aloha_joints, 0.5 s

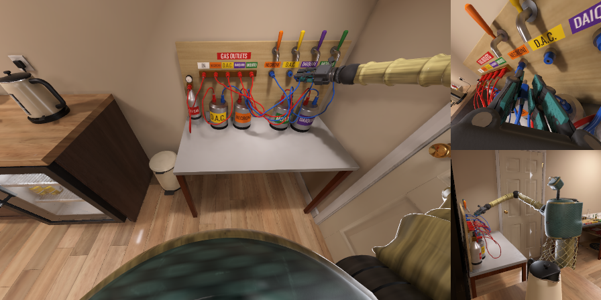R joints 138 54 19 80 37 -30 128, 946 -523 373, 80 53 -28, 15 -62 -77, 19. Torso joints 558. Base. Camera 130 -10 687, 69 -8 -72, -12 -99 0
[2.405, 0.947, 0.326, 1.399, 0.653, -0.516, 2.241, 0.17, 0.558, 0.000, 0.000, 0.000]

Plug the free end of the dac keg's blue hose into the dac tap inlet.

[2.282, 0.853, 0.355, 1.260, 0.748, -0.427, 2.374, 0.00, 0.558, 0.000, 0.000, 0.000]
